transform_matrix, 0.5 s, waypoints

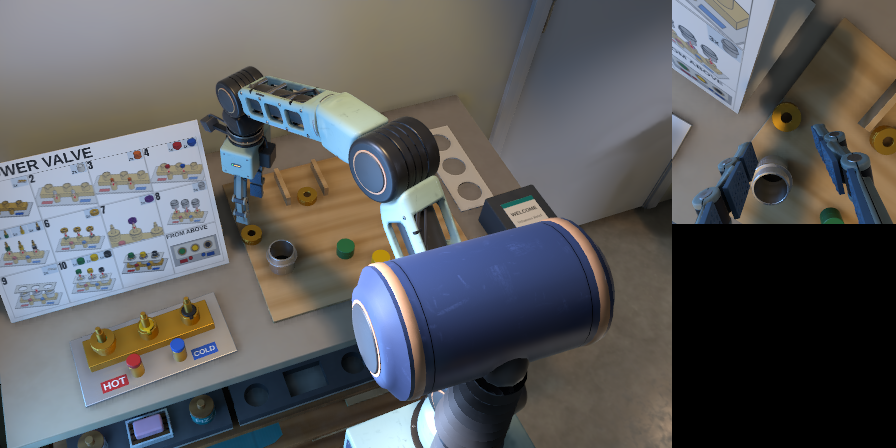R 582 162 133, 0 1 -100, 77 -64 -1, 60. Base. Camera -262 390 1193, 55 -27 -79, -39 -92 5
matrix: 0.640 0.769 -0.002 0.582 0.769 -0.640 0.007 0.162 0.004 -0.006 -1.000 0.133; gripper: 0.060
base: 0.000 0.000 0.000

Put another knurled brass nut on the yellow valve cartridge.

matrix: 0.283 0.959 -0.001 0.642 0.959 -0.283 0.003 0.034 0.003 -0.002 -1.000 0.096
